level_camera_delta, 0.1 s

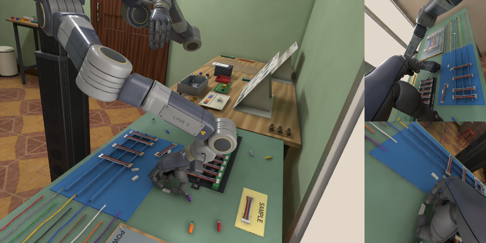R 18 491 560, -2 100 1, -94 -2 35, 12, tips 17 28 107, 18 66 108, 6 44 72, -10 40 62, -21 39 58. L -81 172 934, 1 97 -26, -6 26 96, 96, tips 15 12 123, 21 -106 124, 4 -106 125, -13 -107 122, -28 -104 102. Base. Camera 490, 5 44 90, 99 -12 0

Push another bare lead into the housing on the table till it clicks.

R500490500500500500499t501500500i500500500m499499501r500500502l500500501 L500500500 B500500500
